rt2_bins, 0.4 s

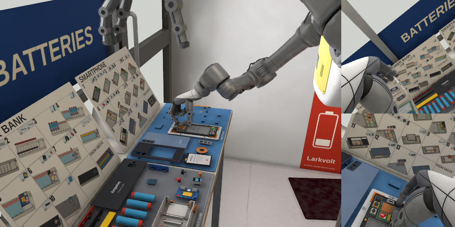R 575 -74 883, 6 16 -98, 99 -13 4, 4, tips 17 36 122, 18 66 124, 6 46 78, -11 45 69. L 483 506 1346, 0 0 -100, -100 0 0, 104, tips 9 10 133, 25 -112 135, 6 -113 135, -11 -113 131. Base. Camera 299 1016 1464, 25 -87 -43, -96 -27 -1

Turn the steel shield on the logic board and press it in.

0 127 123 137 128 128 128 245 128 128 128 128 128 128 128 128 129 128 128 128 128 128 128 128 128 128 0 128 128 128 128 128 128 128 128 128 128 128 128 128 128 128
